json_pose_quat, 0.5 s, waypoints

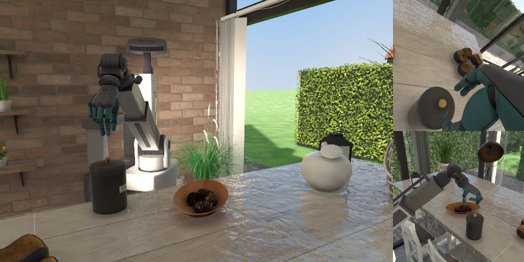R 199 -618 1361, -3 3 -100, 23 -97 -4, 55, tips 14 12 122, 24 83 123, 6 82 123, -9 32 78, -19 32 70. Camera 702 -1371 1494, -28 95 -16, 96 28 0
{"arm": {"position": [0.199, -0.618, 1.361], "rotation": [0.019, -0.993, -0.117, 0.011], "gripper": 0.055, "thumb": [0.014, 0.012, 0.122], "index": [0.024, 0.083, 0.123], "middle": [0.006, 0.082, 0.123], "ring": [-0.009, 0.032, 0.078], "little": [-0.019, 0.032, 0.070]}}

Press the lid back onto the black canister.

{"done": true}
